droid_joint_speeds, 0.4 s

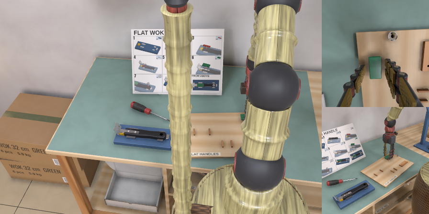R joints 3 15 38 99 1 27 -101, 524 -23 48, 0 1 -100, -99 -12 0, 48. Torso joints 145. Camera -504 127 1080, 70 15 -70, 15 -99 -6

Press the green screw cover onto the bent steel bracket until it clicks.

[0.00, 0.00, 0.00, 0.00, 0.00, 0.00, 0.00, 1.00, 0.000]
